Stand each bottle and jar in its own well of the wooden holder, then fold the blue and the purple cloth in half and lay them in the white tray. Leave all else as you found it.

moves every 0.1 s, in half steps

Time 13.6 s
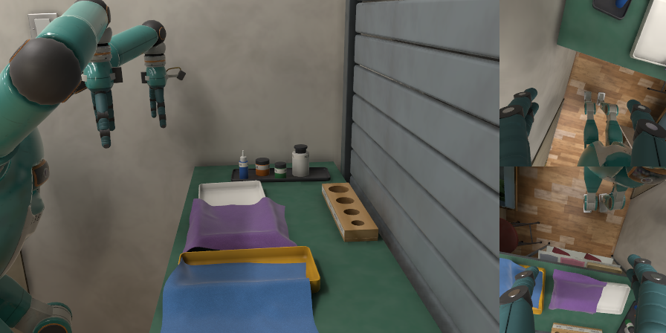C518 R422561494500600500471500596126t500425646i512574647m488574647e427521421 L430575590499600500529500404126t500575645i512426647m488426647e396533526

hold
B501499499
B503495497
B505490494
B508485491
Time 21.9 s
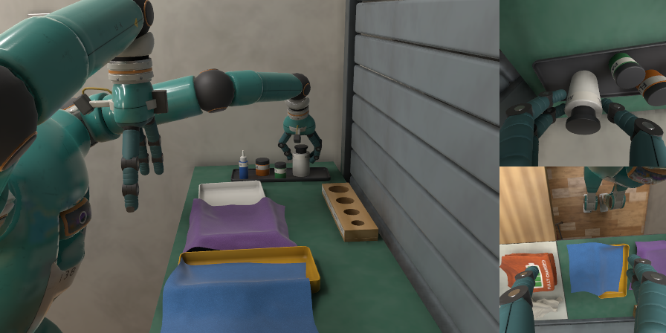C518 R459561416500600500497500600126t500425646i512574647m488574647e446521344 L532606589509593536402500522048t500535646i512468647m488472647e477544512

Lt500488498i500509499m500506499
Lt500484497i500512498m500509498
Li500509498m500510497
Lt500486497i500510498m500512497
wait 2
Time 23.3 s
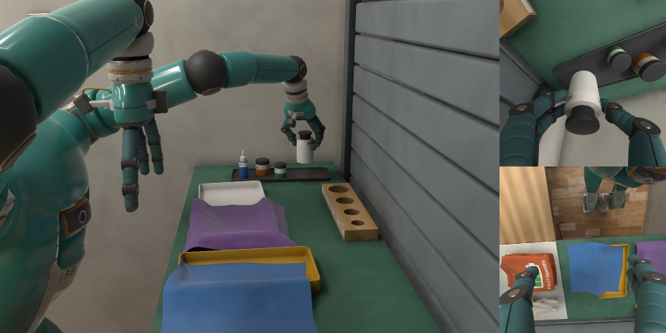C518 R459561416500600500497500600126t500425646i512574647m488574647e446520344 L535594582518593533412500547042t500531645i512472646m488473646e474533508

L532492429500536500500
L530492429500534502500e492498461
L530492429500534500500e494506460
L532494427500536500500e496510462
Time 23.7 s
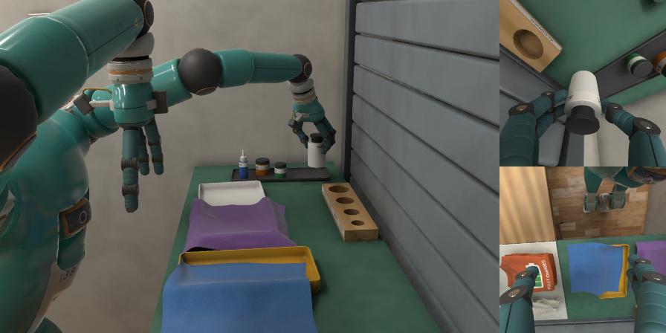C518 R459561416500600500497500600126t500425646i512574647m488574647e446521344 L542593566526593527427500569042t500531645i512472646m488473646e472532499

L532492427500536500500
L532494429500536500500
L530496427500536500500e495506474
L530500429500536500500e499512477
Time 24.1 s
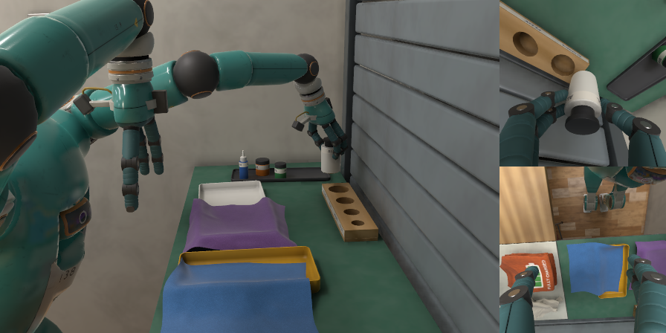C518 R459561416500600500497500600126t500425646i512574647m488574647e446521344 L549592551532593520448500586042t500531645i512472646m488473646e471533493

L524510446500532500500e501512486
L516518465498526500500e502512492
L508522481498520500500e503516495
L504518493500516500500e504514499
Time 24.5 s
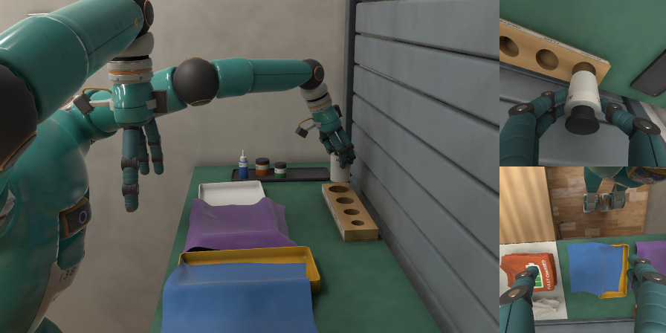C518 R459561416500600500497500600126t500425646i512574647m488574647e446521344 L553595542536593512467500594042t500531645i512472646m488473646e471536491

L500514498
L500510500500502500500
hold
hold
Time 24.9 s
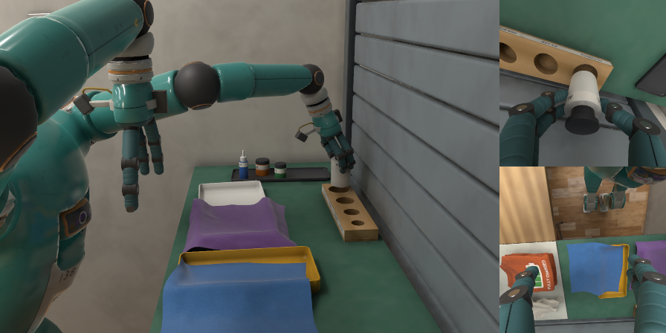C518 R459561416500600500497500600126t500425646i512574647m488574647e446521344 L553597541536593511470500596042t500531645i512472646m488473646e472537491

hold
hold
hold
L498498502
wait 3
L496508501
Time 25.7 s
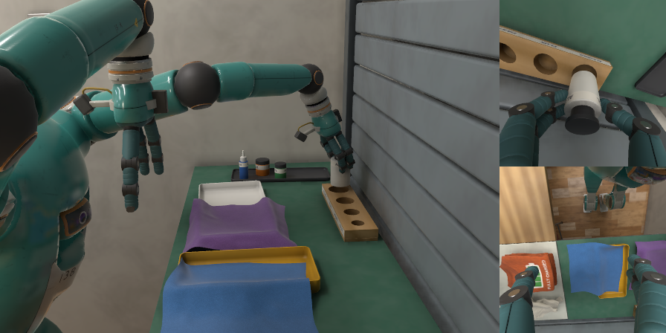C518 R459561416500600500497500600126t500425646i512574647m488574647e446521344 L552597542536593511470500595042t500531645i512472646m488473646e472537491

L491516502
L494520501
L498520500
L500522500
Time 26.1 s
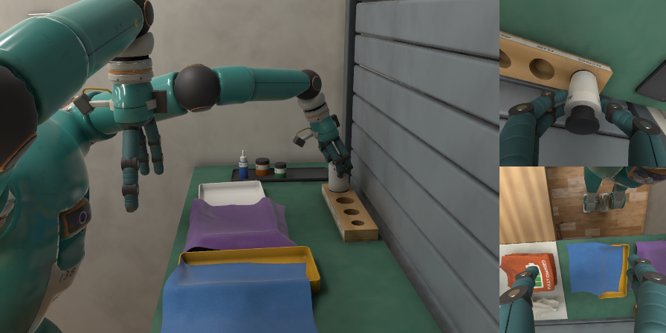C518 R459561416500600500497500600126t500425646i512574647m488574647e446521344 L551601542536593511470500595042t500531645i512472646m488473646e472539490

L500522500
L500518500
L500512500t500490497i500508498m500508498
Lt500497499i500503499m500503499
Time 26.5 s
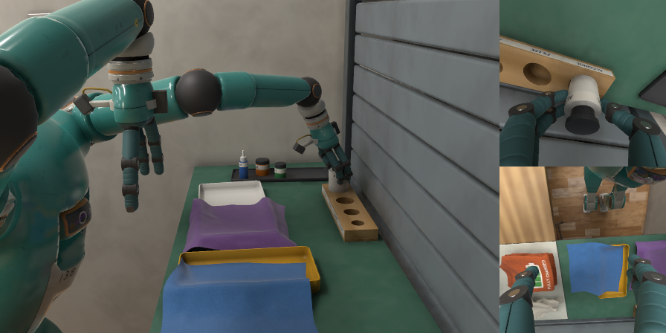C518 R459561416500600500497500600126t500425646i512574647m488574647e446521344 L551605542536593511470500595042t500531645i512472646m488473646e472541489

L500502500t500501500i500499500m500499500
Lt500502500i500498500m500498500
Lt500503500i500497500m500497500
Lt500504500i500496500m500496500
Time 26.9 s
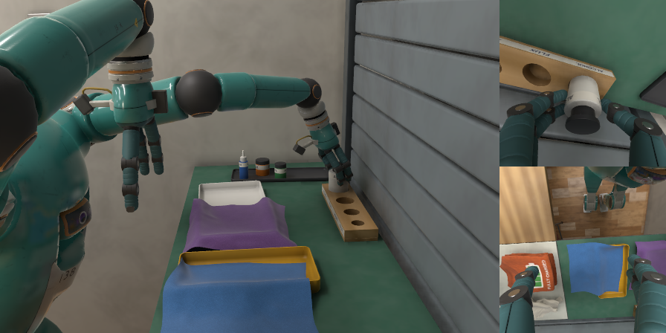C518 R459561416500600500497500600126t500425646i512574647m488574647e446521344 L551605542536593511470500595047t500534645i512470646m488470647e472541489

Lt500507500i500492500m500491500
Lt500505500
Lt500503500
L498496500
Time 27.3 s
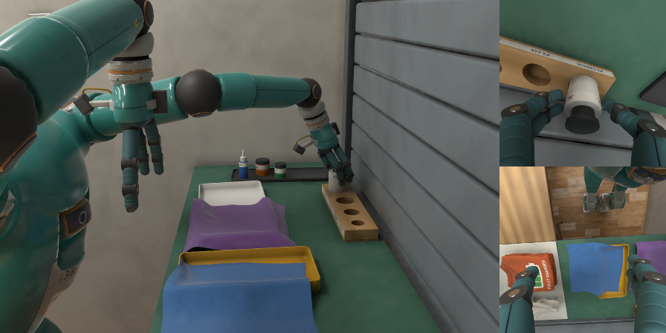C518 R459561416500600500497500600126t500425646i512574647m488574647e446521344 L551605542536593511470500595060t500539645i512463646m488463647e472541489

L493480496
L485460495
L473442494e481458484
L461438502t500495500i500505500m500505500e478456481
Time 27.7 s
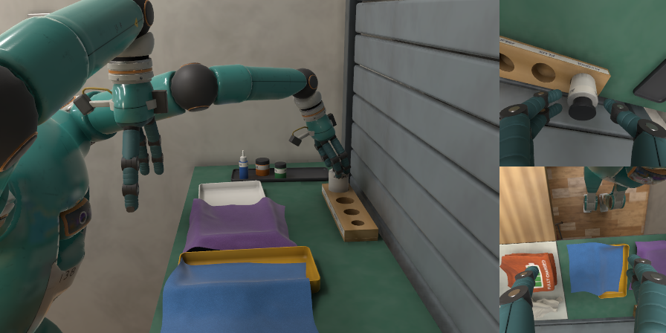C518 R459561416500600500497500600126t500425646i512574647m488574647e446521344 L548598541536593511470500595061t500540645i512462646m488462646e470536487

L440456520500496500500e481478473
L422478538500492502500t500495500
L413492551500490500500t500495500i500505500m500505500
L408496556500490500500t500495500i500505500m500505500
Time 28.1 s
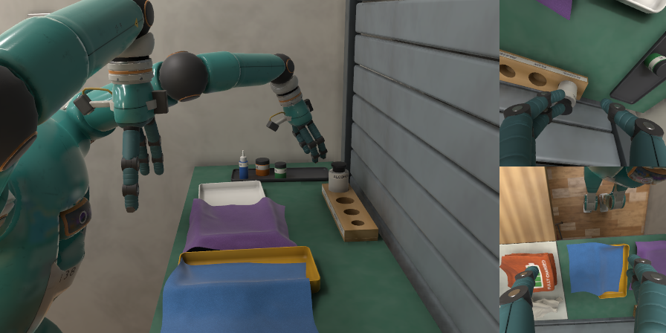C518 R459561416500600500497500600126t500425646i512574647m488574647e446521344 L533591548536593513466500594051t500534645i512467646m488467647e466531482

L406500557500488502500t500495500m500505500
L408500558500488502500i500502500m500502500e492474508
L408502558500490500500t500492498i500505499m500506499e498488508
L406502555500490500500t500497500i500502500m500502500e506500511
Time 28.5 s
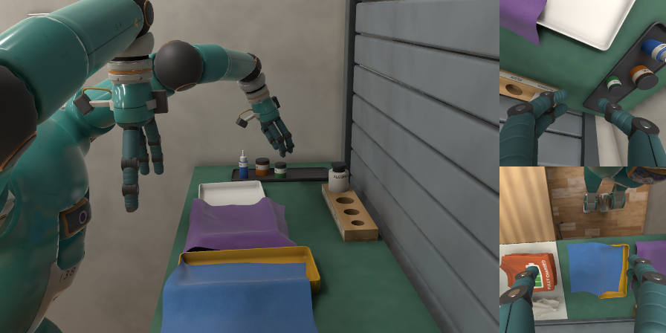C518 R459561416500600500497500600126t500425646i512574647m488574647e446521344 L515591559535593515459500591043t500530646i512470646m488470647e465527483

L406500557502488502500t500501500i500501500m500501500
L408500558500488502500i500499501
L412502555500490502500m500499500
L421506550500492500500
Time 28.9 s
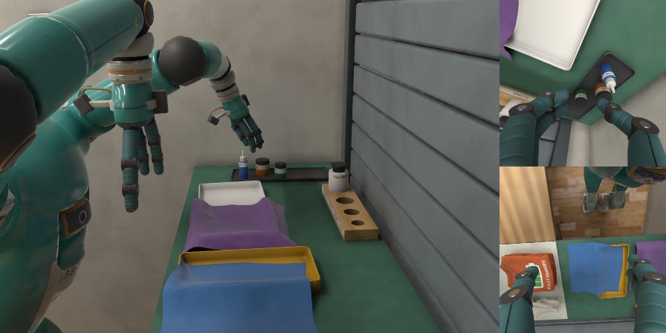C518 R459561416500600500497500600126t500425646i512574647m488574647e446521344 L493591573533593518451500587040t500529645i512472647m488472646e466524489

L442516543502492500500e506488536
L467524532502492502500
L488522518500494502500
L501516506
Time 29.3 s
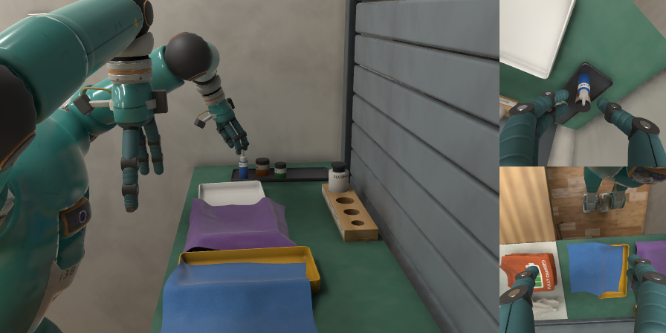C518 R459561416500600500497500600126t500425646i512574647m488574647e445520344 L484595580532593520447500585041t500530645i512472647m488472646e468524496

hold
L502502500
hold
hold
L503514503
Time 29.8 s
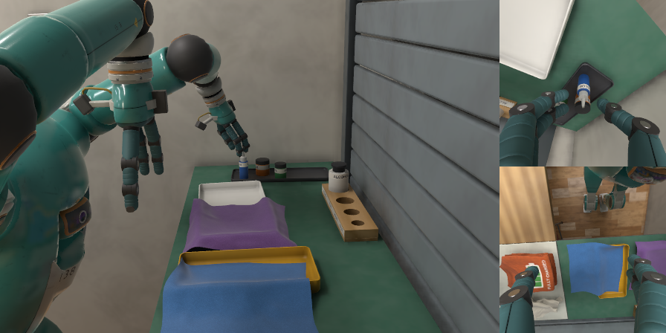C518 R459561416500600500497500600126t500425646i512574647m488574647e445520344 L485596580532593520447500585041t500530645i512472647m488472646e468524496

L509528506
L514540509
L516546510t500498500i500502500m500502500
L515544507t500497500i500503500
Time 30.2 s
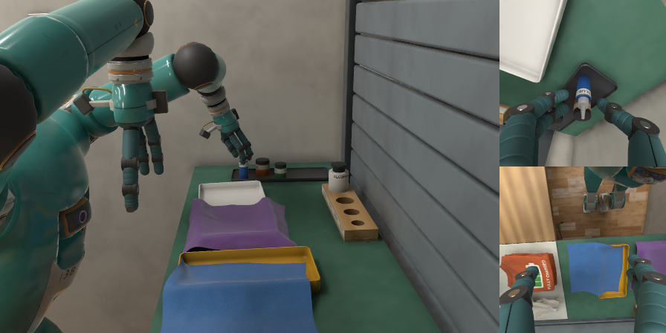C518 R459561416500600500497500600126t500425646i512574647m488574647e446520344 L487602581531593520447500585041t500530645i512472647m488472646e471529498

L513534507i500503500m500503500
L507520504t500496500i500505500m500505500
L504510501t500498500i500502500m500502500
L502504500t500493499i500506499m500505499
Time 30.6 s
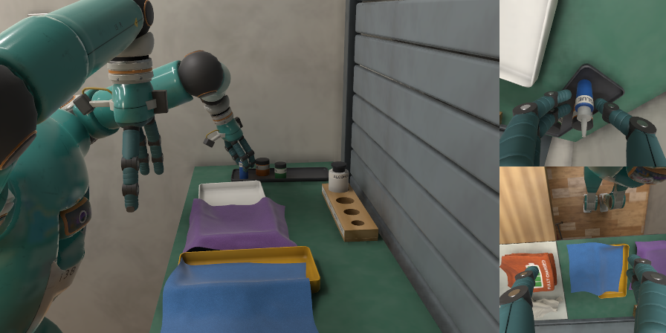C518 R459561416500600500497500600126t500425646i512574647m488574647e445520344 L489609583531593520447500585033t500526645i512476647m488476646e473533500

Lt500499500i500502500m500501500
Lt500494499i500505499m500505499
Lt500499500i500501500m500501500
Lt500495499i500504499m500504499
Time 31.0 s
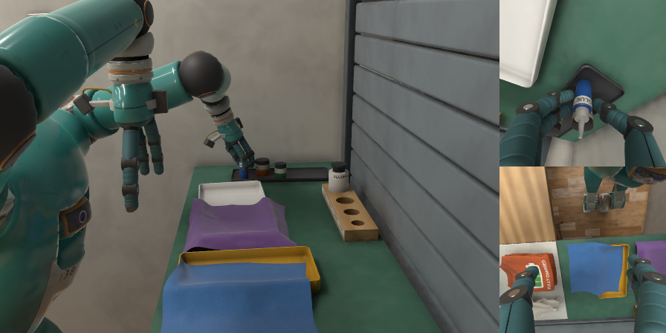C518 R459561416500600500497500600126t500425646i512574647m488574647e446520344 L489609583531593520447500585025t500521645i512480646m488479646e473533500

Lt500497501i500504501m500503501
hold
Lt500503501i500499501m500503501
Lm500504500
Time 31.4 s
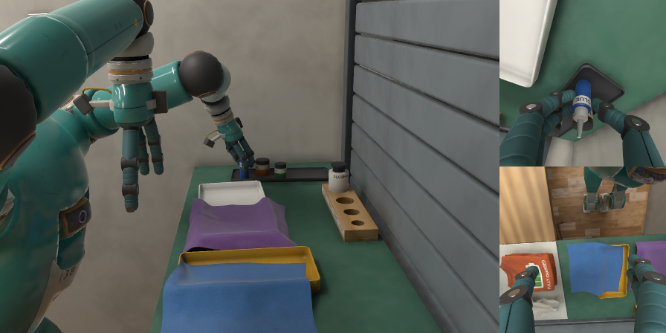C518 R459561416500600500497500600126t500425646i512574647m488574647e446520344 L489609583532593520447500585021t500520646i512481647m488482647e473533500

Lt500502500m500505500
Lm500505500
Lm500505500
Lt500496499i500504499m500502499
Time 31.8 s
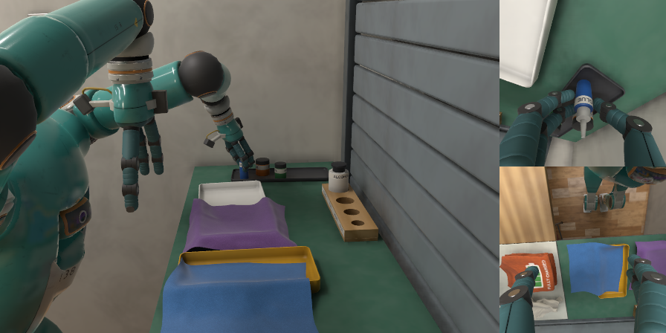C518 R459561416500600500497500600126t500425646i512574647m488574647e446520344 L489609583532593520447500585022t500522646i512480647m488486647e473533500

Lt500492498i500507498m500503498
Li500506498
Li500505499m500505498
Lt500493498m500507498
Lt500492497i500506498m500508497
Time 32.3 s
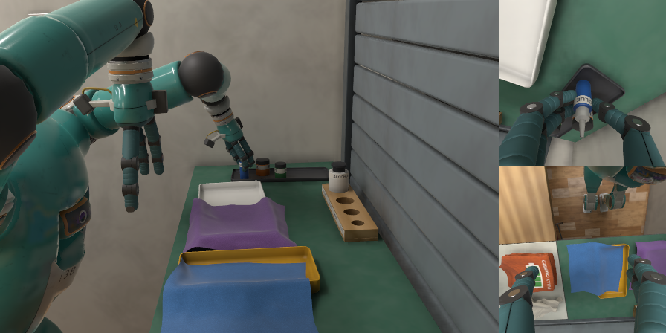C518 R459561416500600500497500600126t500425646i512574647m488574647e446520344 L489609583531593520447500585019t500520645i512483646m488485646e473533500

Lt500491497
Li500507498
L500498500
L500486500e494486499
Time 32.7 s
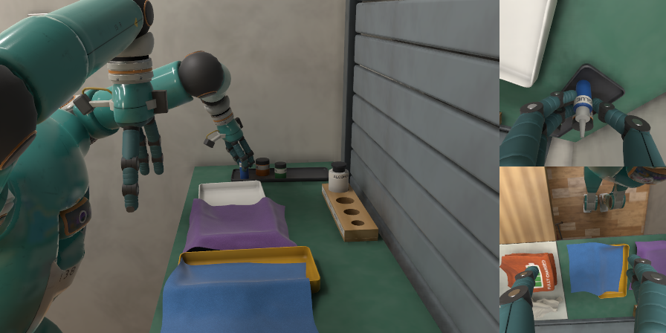C518 R459561416500600500497500600126t500425646i512574647m488574647e446520344 L489609583531593520447500585018t500520645i512484646m488486646e473533500

L500470498e490478498
L503454495e486472487
L512444484
L530456457
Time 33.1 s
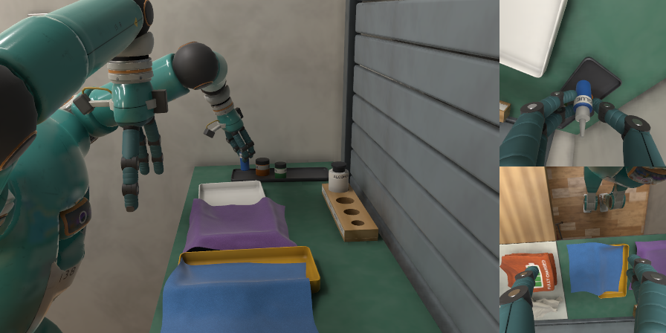C518 R459561416500600500497500600126t500425646i512574647m488574647e446521344 L490602582532593520447500585018t500520645i512484646m488486646e470528497

L548472431
L557486416
L559494415e475514427
L561498415
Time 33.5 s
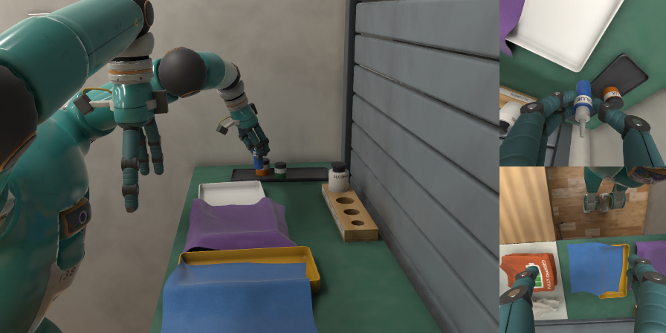C518 R459561416500600500497500600126t500425646i512574647m488574647e446521344 L502596565531593520447500585018t500520645i512484646m488486646e465530482

L559496415
L560496413
L560496413e476520452
L559498415e478518460
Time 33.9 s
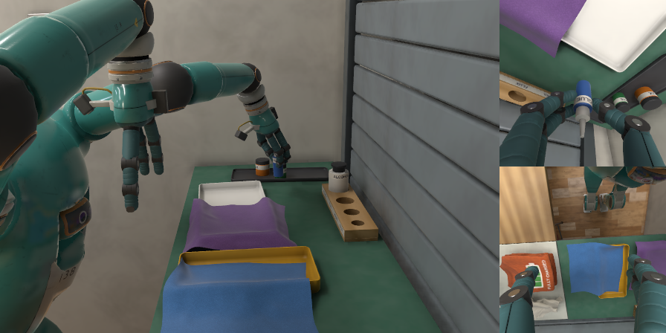C518 R459561416500600500497500600126t500425646i512574647m488574647e446520344 L514596546531593520447499585018t500520645i512484646m488486646e460535469

L561496415e481516467
L561496415
L559494415
L559498415
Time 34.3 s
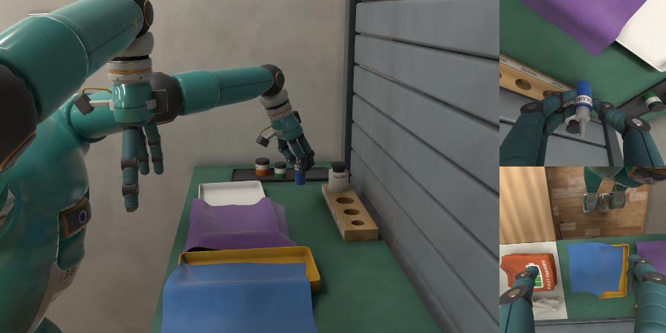C518 R459561416500600500497500600126t500425646i512574647m488574647e446520344 L527595528531593520447499585018t500520645i512484646m488486646e456539463

L559498415
L559496415
L559496415e504512501
L559498415e510510508
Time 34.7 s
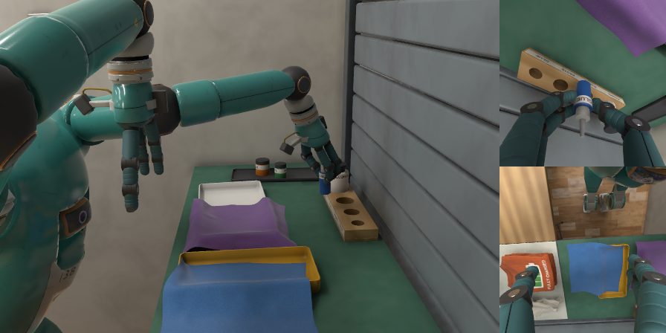C518 R459561416500600500497500600126t500425646i512574647m488574647e446521344 L540594509531593520447499585018t500520645i512484646m488486646e457544462

L559496417e517508516
L555502426e518510520
L547512434
L533522454
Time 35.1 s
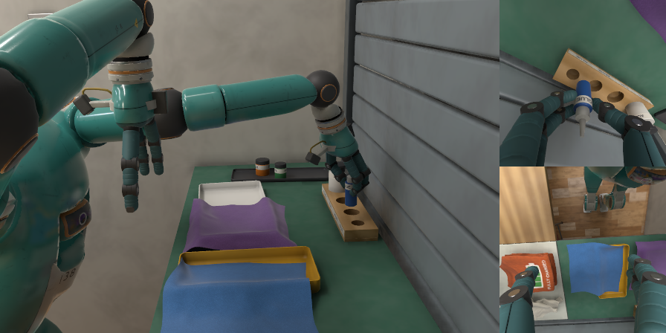C518 R459561416500600500497500600126t500425646i512574647m488574647e446521344 L552595493531593520446500584018t500520645i512484646m488486646e461546466

L518526475
L506522491
L500514498
L500506500
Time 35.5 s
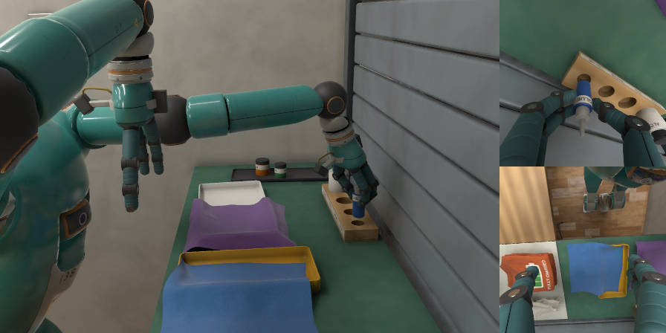C518 R459561416500600500497500600126t500425646i512574647m488574647e446521344 L554600490531593520447500584018t500520645i512484646m488486646e462549467

hold
hold
hold
L500510500
L498520500
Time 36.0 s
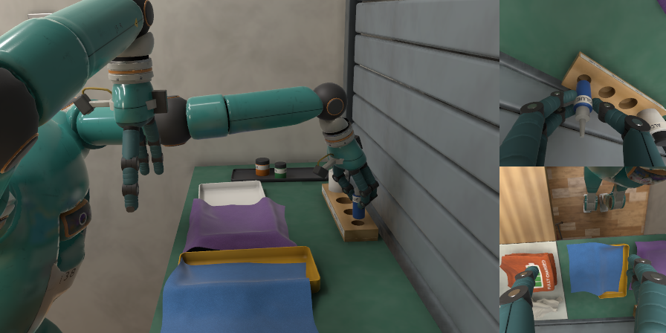C518 R459561416500600500497500600126t500425646i512574647m488574647e446521344 L554601490532593520447500585018t500520645i512484646m488486646e462550466

L498526502
L500524502
L502524500
L500520500
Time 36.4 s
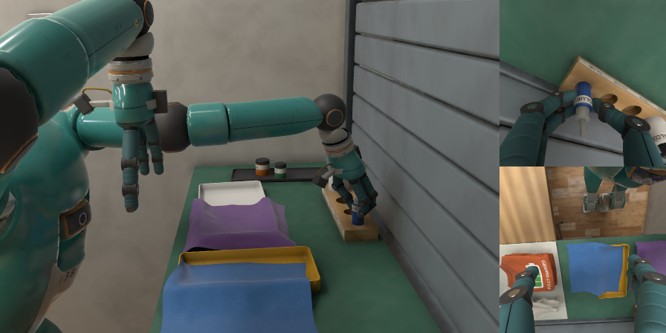C518 R459561416500600500497500600126t500425646i512574647m488574647e446521344 L554606490532593520447500585018t500520645i512484646m488486646e462553466

L500516500
L500512500t500493498i500505498m500505499
Lt500498499i500502499m500502499
L500504500t500501500i500499500m500499500
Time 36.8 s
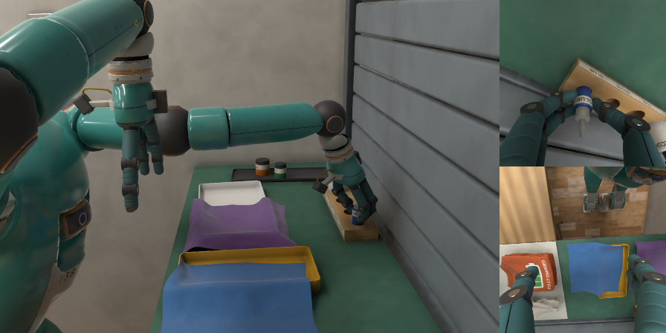C518 R459561416500600500497500600126t500425646i512574647m488574647e446521344 L554608490532593520447500585018t500520645i512484646m488486646e462554465

Lt500502500i500498500m500498500
Lt500503500i500496500m500497500
Lt500504500i500495500m500496500
Lt500507500i500492500m500490500
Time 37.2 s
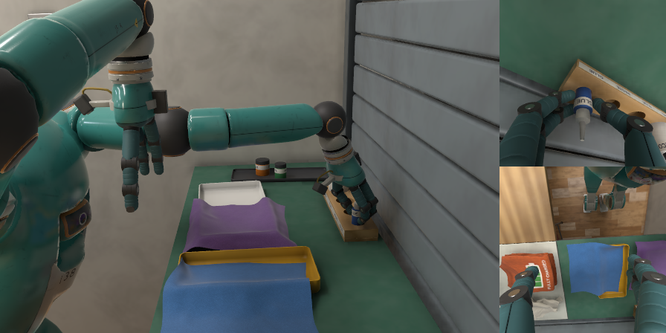C518 R459561416500600500497500600126t500425646i512574647m488574647e446521344 L554609490531593520447500585025t500523645i512480646m488483646e462554465

Lt500504500
hold
L498494498
L493480494
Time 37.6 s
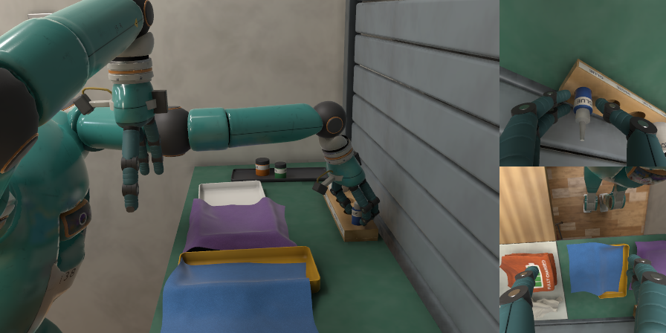C518 R459561416500600500497500600126t500425646i512574647m488574647e446521344 L554609490532593520447500585036t500527646i512474647m488474647e462554465

L487462493e486474489
L479446495
L472440504500496500500t500505500i500495500m500495500
L469460530500482500500t500510500i500490500m500490500
